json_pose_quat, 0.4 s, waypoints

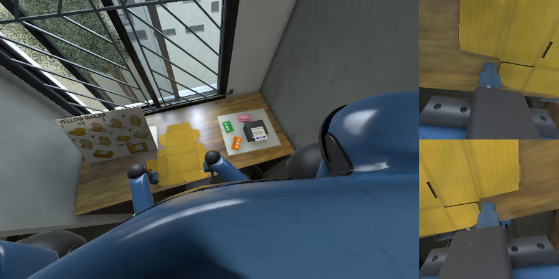R 292 -101 12, 0 0 -100, -12 -99 0, 0. L 332 235 12, 0 0 -100, -12 -99 0, 0. Base. Camera 88 -20 865, 42 -14 -89, -31 -95 0
{"right": {"position": [0.292, -0.101, 0.012], "rotation": [0.001, 0.998, -0.059, 0.001], "gripper": 0.000}, "left": {"position": [0.332, 0.235, 0.012], "rotation": [0.002, -0.998, 0.060, 0.002], "gripper": 0.000}, "base": [0.000, 0.000, 0.000]}

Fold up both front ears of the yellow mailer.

{"right": {"position": [0.293, -0.096, 0.008], "rotation": [-0.001, 0.998, -0.059, -0.001]}, "left": {"position": [0.331, 0.230, 0.009], "rotation": [0.000, -0.998, 0.060, 0.002]}}
